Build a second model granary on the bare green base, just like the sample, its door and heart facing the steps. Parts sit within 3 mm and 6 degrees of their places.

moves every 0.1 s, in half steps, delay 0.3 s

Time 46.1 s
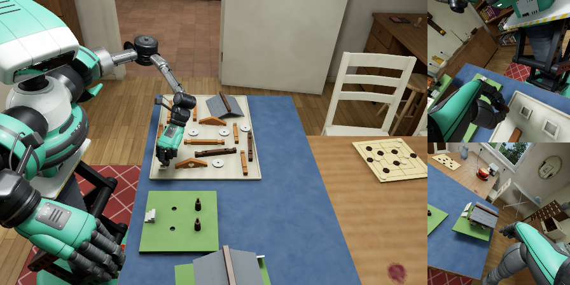C539 R451627323500600501599500488096t515488623i521606624m504606625r487607622l472604602e368639321 L465704460500600500548500588011t515466624i524440625m506441625r490457556l478458551e442645550

L523508372e548508389
L524510374e537508387
L521514381498500499500e527508388
L519518394e515512397
L515524420e506512418
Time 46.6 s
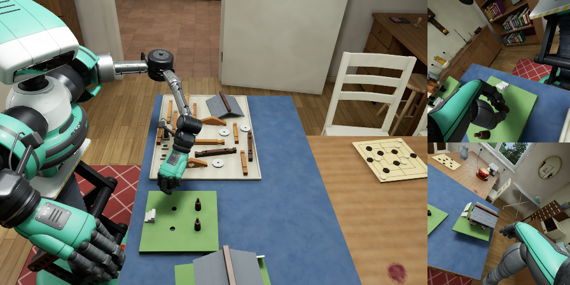C539 R451627323500600501599500488096t515488623i521606624m504606625r487607622l472604602e368639321 L470705427499600498548502588011t515466624i524440625m506441625r490457556l478458551e457647521

L513526445e500510442
L508526473e499508471
L504522493
L502514501
hold
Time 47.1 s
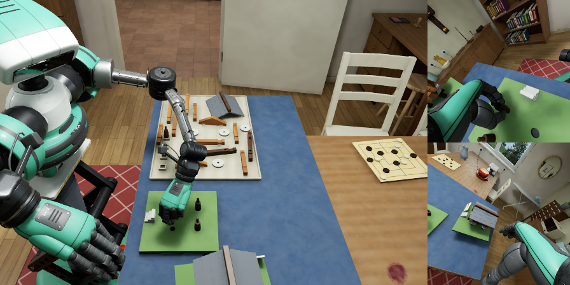C539 R451627323500600501599500488096t515488623i521606624m504606625r487607622l472604602e368639321 L474709404499600498548502588011t515466624i524440625m506441625r490457556l478458551e458651502

Li497510497
hold
hold
L500504500499500502500
L498508500
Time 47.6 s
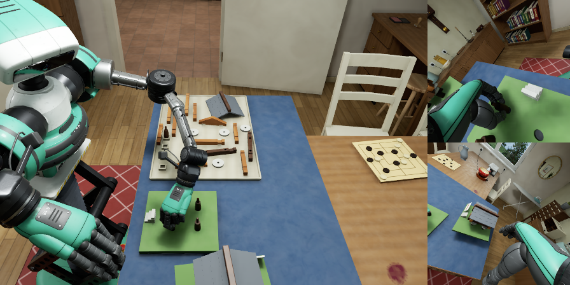C539 R451627323500600501599500488096t515488623i521606624m504606625r487607622l472604602e368639321 L474711404500600497548503588011t515466624i524440625m506441625r490457556l478458551e458651502

L498510500
L500512500
L500514500
L500514500
L500512500
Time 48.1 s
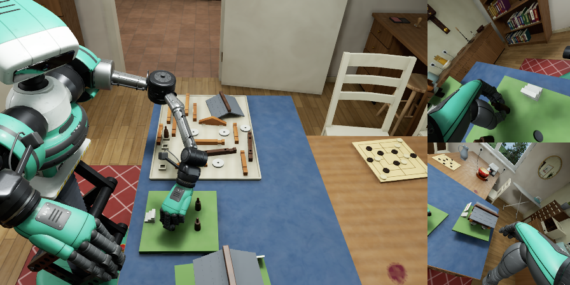C539 R451627323500600501599500488096t515488623i521606624m504606625r487607622l472604602e368639321 L474713404499600497548504588011t515466624i523440626m505441625r490457556l478458551e458653502

L500512500
hold
hold
hold
Lt500492498i499505499m500503499
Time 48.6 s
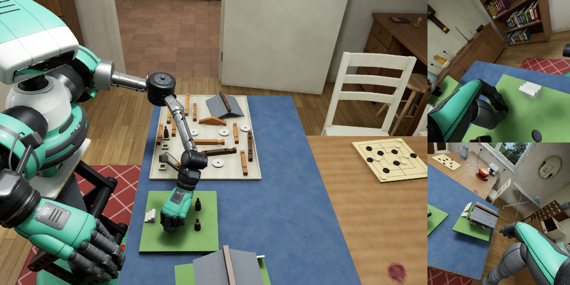C539 R451627323500600501599500488096t515488623i521606624m504606625r487607622l472604602e368639321 L474715404499600497548504588011t515466624i523440626m505441625r490457556l478458551e458654501

L500504502t499500500i500501500m500501500
Lt500501500i500499500m500499500
Lt500501500i500498500m500498500
Lt500502500i500498500m500497500
L500504500t500502500i500497500m500497500
Lt500507500i500493500m500492500r500502504l500501503
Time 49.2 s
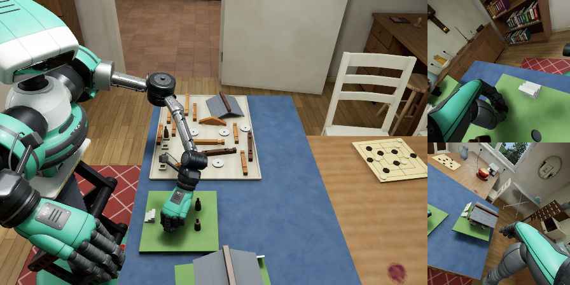C539 R451627323500600501599500488096t515488623i521606624m504606625r487607622l472604602e368639321 L474716404499600497548504588014t515468624i523439626m505440625r490457556l478458551e458654501

Lt500505500i500494499m501494500
Lr500502507l501502506
Li500499500l500501503
Lr500500504
Lr500500502l500500502
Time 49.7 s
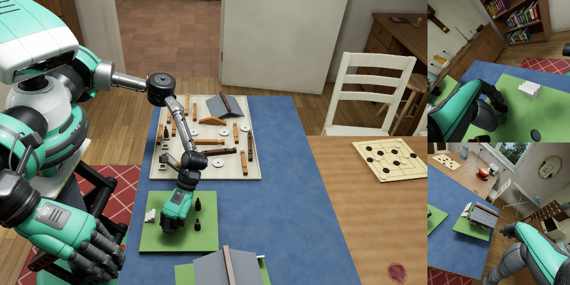C539 R451627323500600501599500488096t515488623i521606624m504606625r487607622l472604602e368639321 L474716404499600497548504588026t515473624i523432626m506433625r490459559l478459553e458654501

Lr500500502
L500500500r500500502
Ll500500502
L500500500
L500492500
L500476500l501500501
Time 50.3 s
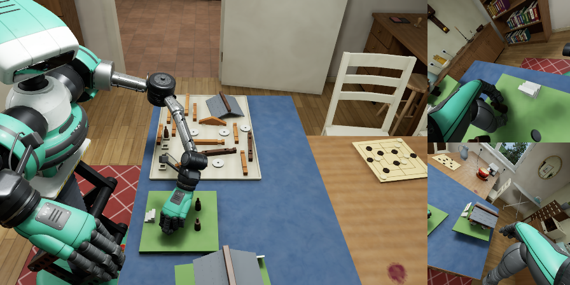C539 R451627323500600501599500488096t515488623i521606624m504606625r487607622l472604602e368639321 L474716404499600497548504588028t515474624i523431626m506432625r490459565l478460558e458654501

L499450502
L498418509e508450516
L496408534500502500500e506442542
L489422577500506500500e499452579
L483448612500508500500e488470606
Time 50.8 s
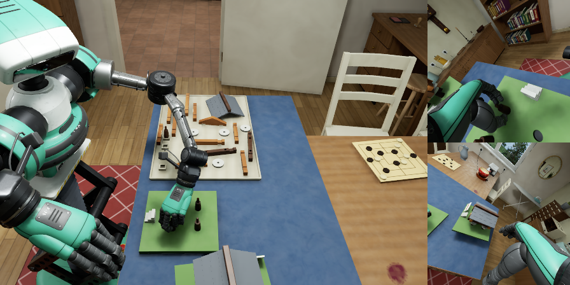C539 R451627323500600501599500488096t515488623i521606624m504606625r487607622l472604602e368639321 L474710404499600497548504588028t515474624i523431626m506432625r490459566l479461560e458652502

L479468629502508501500e476480616
L478482633502508501500e465488616
L478492633502508501500e457494608
L478500633502510501500e447496606
L478502633502510501500e438496598
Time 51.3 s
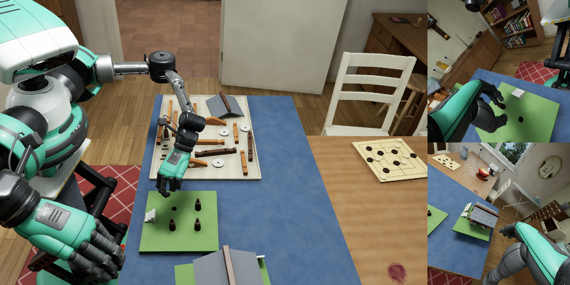C539 R451626323500600501599500488096t515488623i521606624m504606625r487607622l472604602e368639321 L471692425500600497552503586028t515474624i523431626m506432625r490459566l479461560e457642524

L476508634502508501500e429500594
L478510633502508501500e425498585
L479516635502510501500e419498578
L478516633502510501500
L478518633502510501500
